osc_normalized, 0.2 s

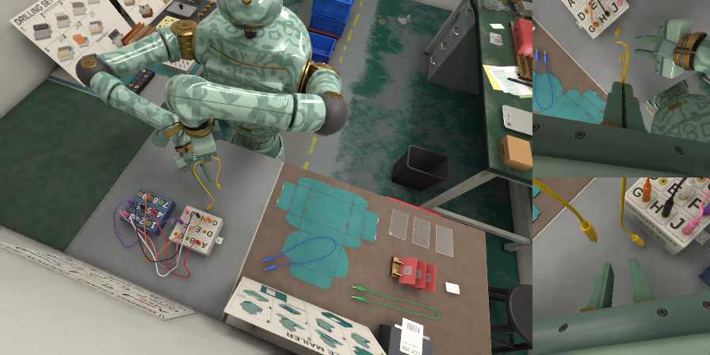R 473 -12 98, 33 51 -79, 84 -55 0, 22. L 487 39 321, 0 0 -100, -77 -64 0, 2. Base. Camera 761 273 875, -44 -11 -89, -36 93 6

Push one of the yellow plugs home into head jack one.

[0.000, 0.000, 0.000, 0.000, 0.000, 0.000, 0.61, 0.000, 0.000, 0.000, 0.000, 0.000, 0.000, 1.00, 0.000, 0.000, 0.000]
